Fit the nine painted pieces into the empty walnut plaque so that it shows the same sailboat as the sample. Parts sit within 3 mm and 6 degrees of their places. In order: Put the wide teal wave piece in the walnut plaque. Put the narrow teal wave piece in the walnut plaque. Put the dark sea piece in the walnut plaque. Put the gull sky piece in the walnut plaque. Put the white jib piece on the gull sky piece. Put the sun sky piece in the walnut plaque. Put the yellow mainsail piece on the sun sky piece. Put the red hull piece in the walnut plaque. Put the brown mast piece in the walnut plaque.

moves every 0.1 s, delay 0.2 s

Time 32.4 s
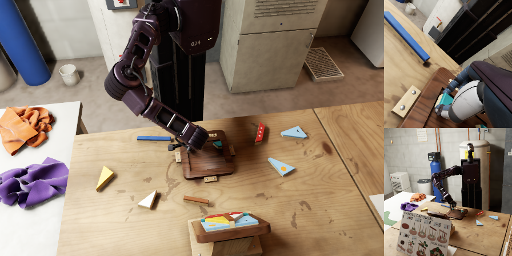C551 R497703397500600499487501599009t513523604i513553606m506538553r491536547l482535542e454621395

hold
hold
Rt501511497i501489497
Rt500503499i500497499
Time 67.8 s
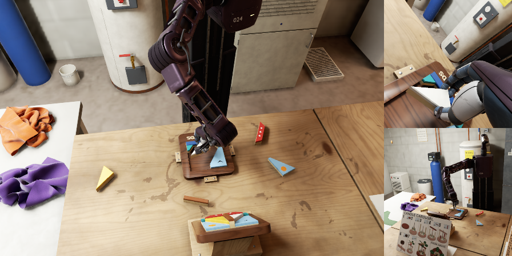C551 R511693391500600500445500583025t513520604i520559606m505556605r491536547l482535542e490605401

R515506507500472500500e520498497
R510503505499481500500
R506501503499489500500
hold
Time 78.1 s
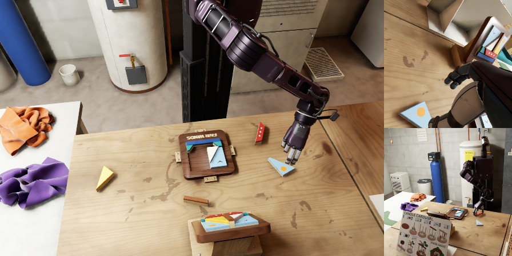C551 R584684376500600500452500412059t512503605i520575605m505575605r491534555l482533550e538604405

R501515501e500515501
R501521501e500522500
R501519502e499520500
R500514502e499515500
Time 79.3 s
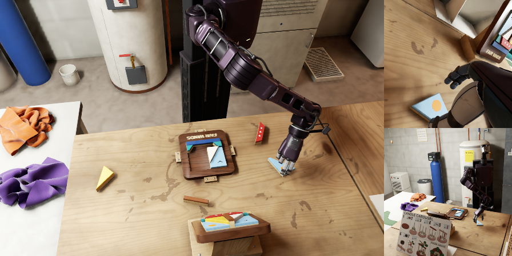C551 R584700375500600500452499412059t512503605i520575605m505575605r491534555l482533550e537622405

hold
R501504502
R502509502
R501514502501499500500
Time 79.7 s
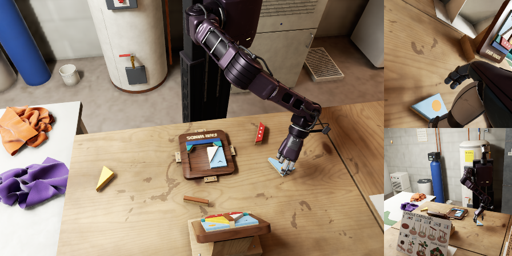C551 R584700375500600500452500412059t512503605i520575605m505575605r491534555l482533550e537621405

R501516501
R500515501500500500500
R500511501
hold
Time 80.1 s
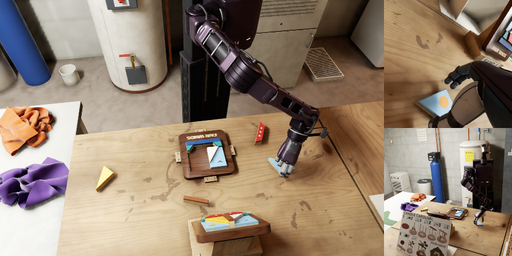C551 R584706376500600501452501412059t512503605i520575605m505575605r491534555l482533550e538625406

hold
hold
Rt500504500i500494500m500495500
hold
Rt500504500i500494500m500495500
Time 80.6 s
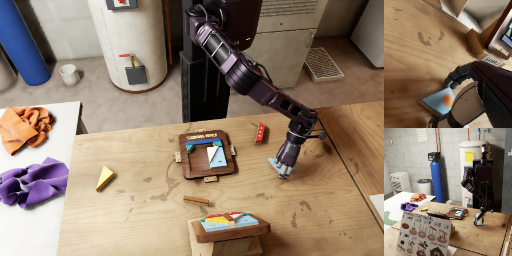C551 R584708376500600500452500412057t512504605i520574605m505574605r491534555l482533550e539627406

Rt500504500i500494500m500495500
Rt500504500i500495500m500495500
Rt500504500i500495500m500495500
Rt500504500i500495500m500495500
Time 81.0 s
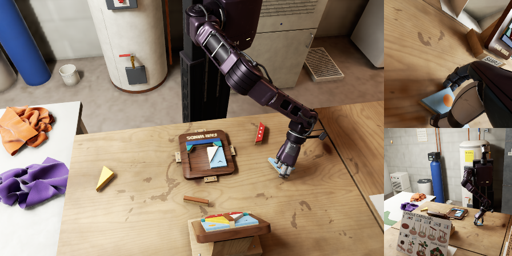C551 R584708376500600500452500412046t512508605i520566605m505568605r491534555l482533550e539627406

Rt500499500m501500500
Rt500501500i499500500m500499500
Rt501508499i499499500m500497499r500500499
Rt501515498i499496499m500493498r500500497l501500498
Rt501518497i499493499m500491498
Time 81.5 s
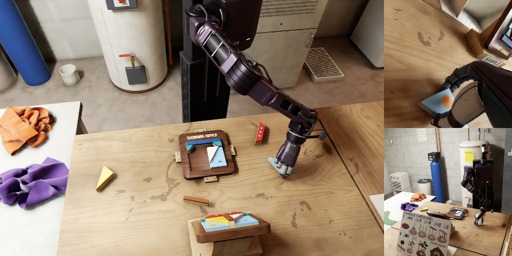C551 R584708376500600500452500412042t512509605i520562605m505565605r491534555l482533550e539627406

R500497501
R500492501t500517498i499492499m500489498r500500498l501500498
R500483501m500489497r500500498
R501474502r500500498l500500498
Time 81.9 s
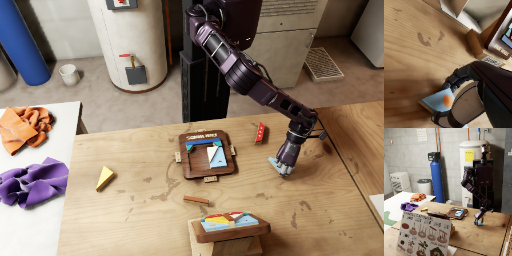C551 R584707376500600500452500412038t513512604i520561605m505565605r491534553l482533548e539627406

R501473502t501517497r500500498l500500498e495479499
R500478501e498481500
R500487501500500500500r500501498l500501498e500486501
hold
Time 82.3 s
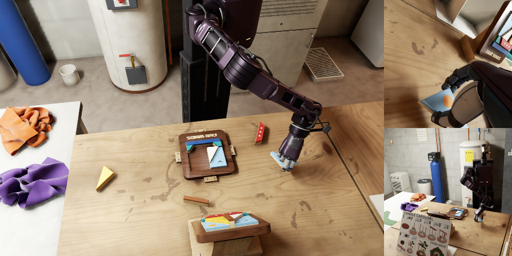C551 R584698376500600500452500412038t513512605i520560605m505565605r492534550l482533545e537621405

hold
Rr500501498l500501499
hold
B500499500
B498494500
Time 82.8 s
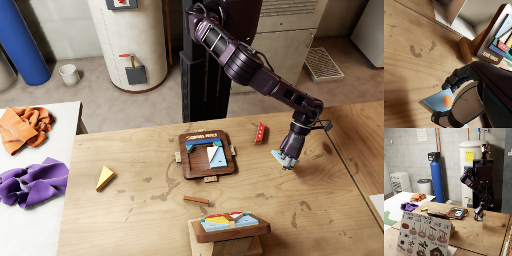C551 R584696376500600500452500412038t513512605i520560605m505565605r492535548l482535543e537618406

B494483500
B489471500
B485461500
B482452500
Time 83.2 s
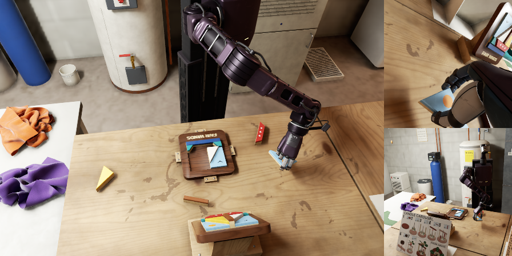C551 R580696375499600500452500412038t513512605i520560605m505565605r492535547l482535543e534618405

B481446500
B479442500
B479442500
B479443501
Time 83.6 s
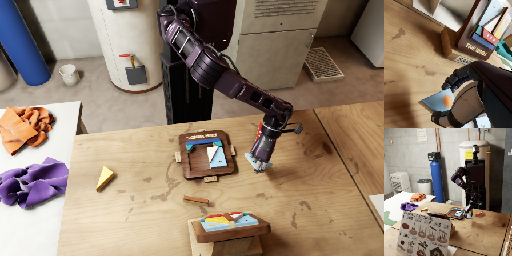C551 R556696372500600500452500412038t513512605i520560605m505565605r492535547l482535543e513617402

B481449501
B483455500
B487463500
Rt500517497r500501500 B490474500
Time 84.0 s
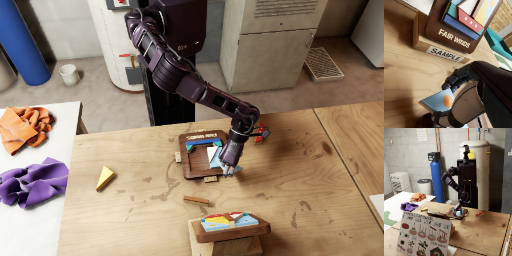C551 R531696369500600500452500412038t513512605i520560605m505565605r492535547l482535543e487618399

B495486500
hold
hold
hold
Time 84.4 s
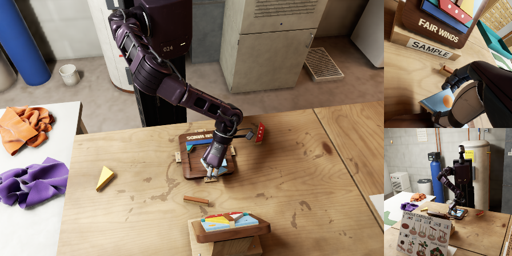C551 R521696367500600500452500412038t512512605i520560605m505565605r492536547l482535543e475618397

hold
hold
hold
hold
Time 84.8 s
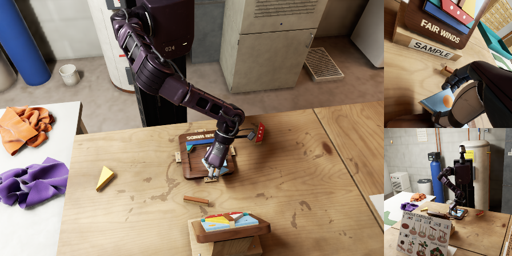C551 R522696367500600500452500412038t512512605i520560605m505565605r492536547l482535543e475618397

hold
R496499504500503500500
R490499508500506500500e500494500
R480499514500513500500e497488500
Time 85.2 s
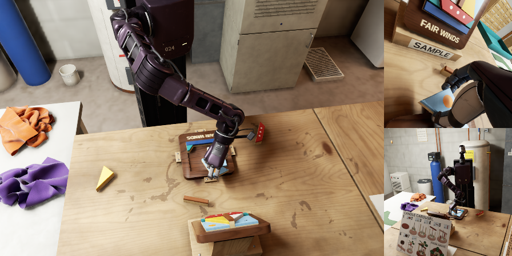C551 R522696367500600500452500412038t512512605i520560605m505565605r492536547l482535543e475618397

R472499519500518500500e493486499
R468499521500520501500e492486499
R470500520500519501500e494487500
R479502514500514501500e497493500
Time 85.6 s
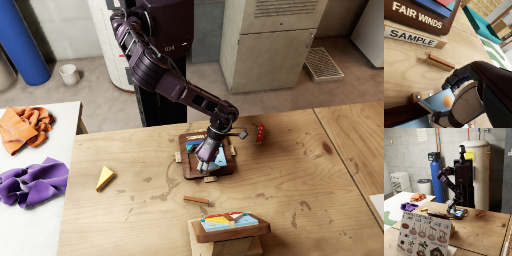C551 R513696373501600500436500423038t512512605i520560605m505565605r492536547l482535543e473614396

R489505508500508501500
R496504504
hold
hold
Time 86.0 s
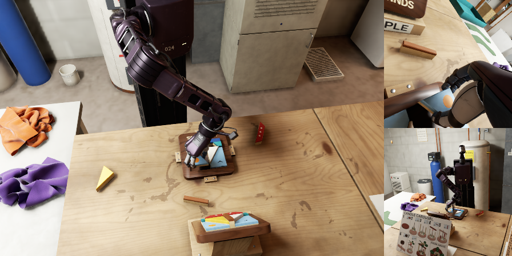C551 R505698377500600500424500435038t512512605i520560605m505565605r492536547l482535543e472611396

hold
hold
hold
R501500501
hold
R501500502
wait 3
R500500500501500499500
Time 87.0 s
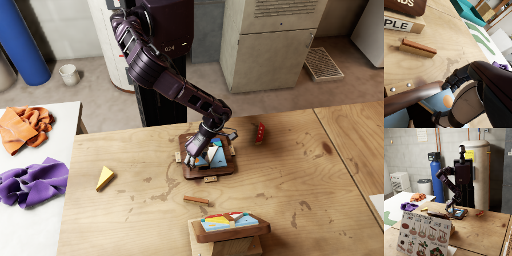C551 R505698378499600500424500435038t512512605i520560605m505565605r492536547l482535543e472611396

R498501499
R498502499
R498504500
R500505501
R500505501
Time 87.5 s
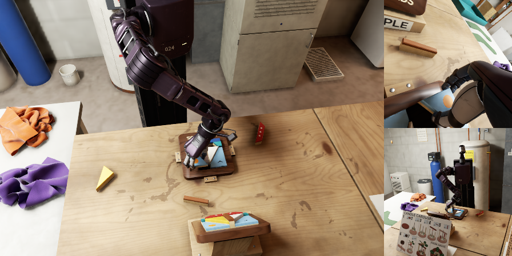C551 R505699377500600501424501435038t512512605i520560605m505565605r492536547l482535543e471612396

R501505502
R500505503
R500505503
R500505503
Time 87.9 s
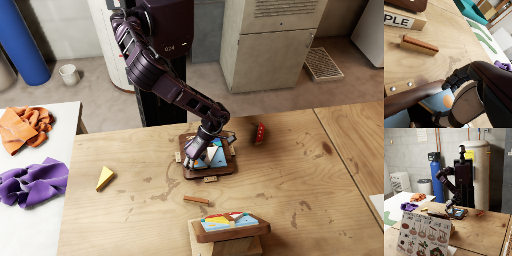C551 R504701377500600501424501435038t512512605i520560605m505565605r492536547l482535543e471614396

R501505502
R501505501
R500504501
R498502500
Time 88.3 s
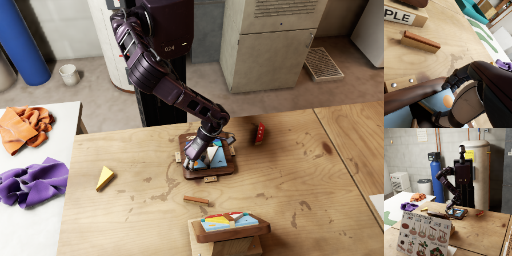C551 R504704378500600501424501435038t512512605i520560605m505565605r492536547l482535543e472616396

hold
hold
hold
Rt500510499i500497499m500494499
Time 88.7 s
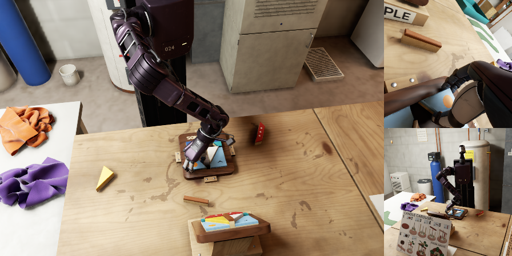C551 R504704377500600501424501435038t512512605i520560605m505565605r492536547l482535543e472616396

R500499501t500501500i500499500m500499500
R500498501t500498500i500502500m500502500
R500497501t500496500i500504500m500504500
R501494502t500495500i500510500m500506500r500500501l500500501
R500490502t500497500i500509500m501505500r500498503l500500503
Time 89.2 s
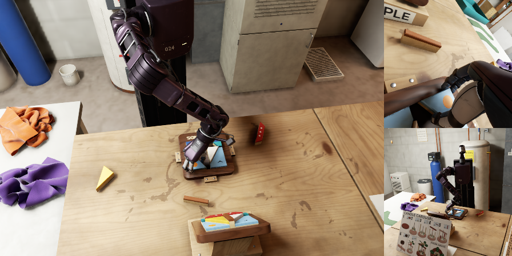C551 R504704377500600501424501435040t512510605i520561605m504566605r492536547l482535543e471616395

R498483501500498500500t501500500m501502500r500497504l500499503e494485500
R494479500500494500500r500499505l501498504e492477501
R484484500500486500500t500502500r500500503l500499503e485474500
R474491500500478500500r500500503l500500502
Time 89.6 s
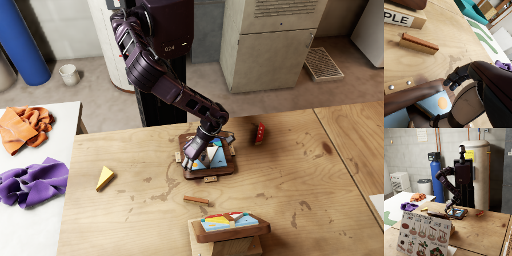C551 R504700377500600501425501434052t512506605i520570605m505571605r492534550l482535545e470613395

R465496499500471500500l500500501
R459499498500465500500r500500502l500500501e439495491
R456500499500462500500e422505493
R454500499500461500500l500500501e408514500
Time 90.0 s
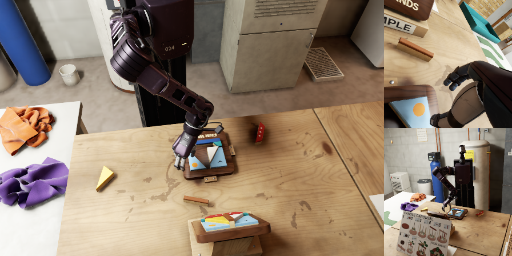C551 R494696376500600501446501416050t512508605i520571605m505571605r492534554l482534548e460604394

R455499499500461500500l501499501e402519512
R456499499499461500500e401523525
R456499498499462500500e406526539
R455500498500462500500e412530551
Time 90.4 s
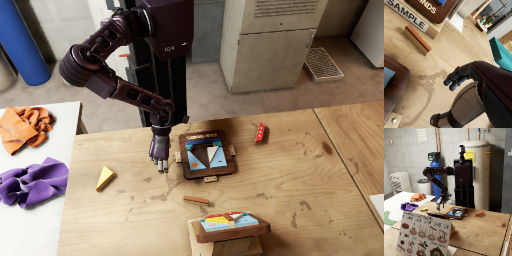C551 R475696375499600502499502400050t512508605i520571605m505571605r492534555l482533549e424608395

R460500498500466500500e430529552
R465500499499470499500e451526547
R469500499500472500500e466522539
R470500498500473500500
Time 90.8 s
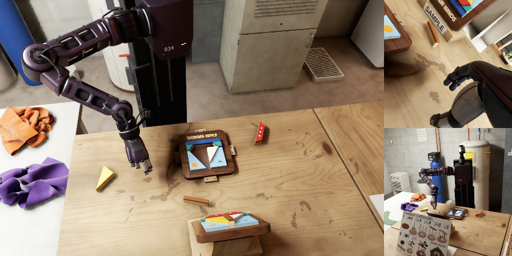C551 R458696375499600501549502413050t512508605i520571605m505571605r492534555l482532550e390619413

R470500497500473500500
R470500497499473500500
R468500498499471500500
R466500499500469500500e496500505
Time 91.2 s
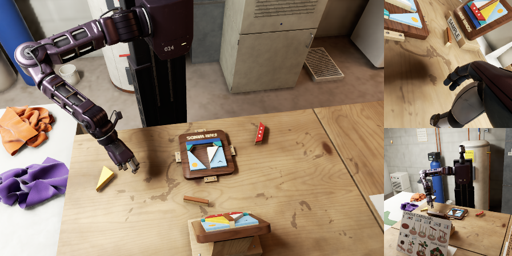C551 R445696374499600501578501437050t512508605i520571605m505571605r492534555l482532550e379627426

R469499499500471500500e500495498
R474500499500474500500
R482502499500481500500
R491505500500489500500
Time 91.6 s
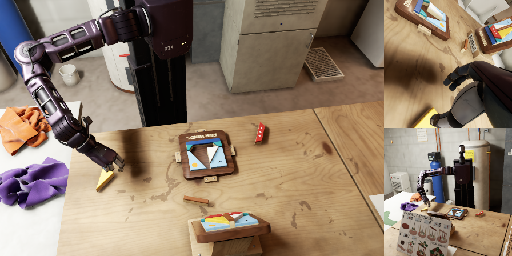C551 R431696373500600500596500473050t512508605i520571605m505571605r492534555l482532550e377628430

R497506501
R500503501
hold
hold
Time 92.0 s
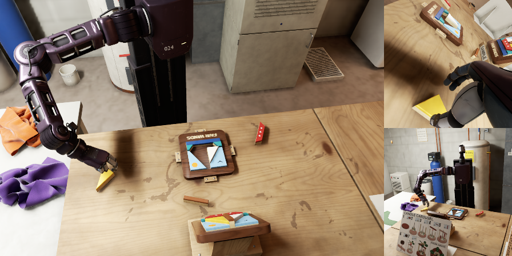C551 R426698373500600500600500491050t512508605i520571605m505571605r492534555l482532550e378627427

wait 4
R501504500t500499500m500501500
R502509500
R502513500500500501500
R501515500
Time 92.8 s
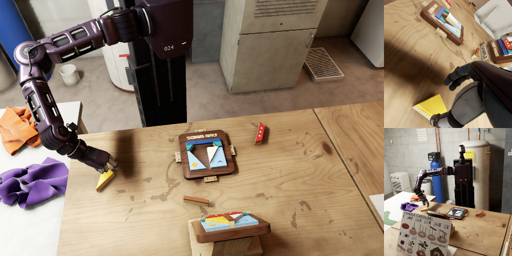C551 R426699373500600500600500491050t512508605i520571605m505571605r492534555l482532550e379626427

R501514500
R501511501
hold
R500502501
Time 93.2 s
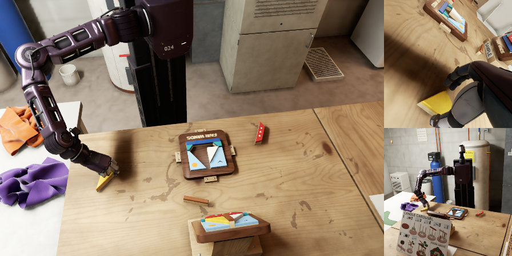C551 R426705372499600500600501491051t512508605i520571605m505572605r492534555l482532550e381626423

hold
hold
hold
Rt500504500i500494500m500495500
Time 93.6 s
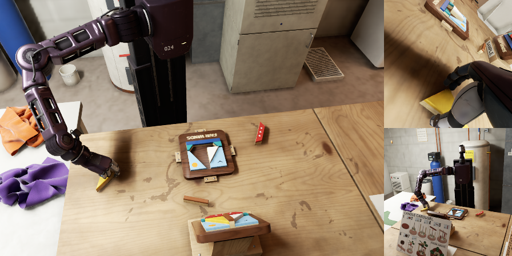C551 R426706372499600500600501491051t512508605i520571605m505572605r492534555l482532550e382626422

hold
Rt500504500m500495500
Rt500504500i500495500m500495500
Rt500504500i500495500m500495500
Rt500504500i500495500m500495500
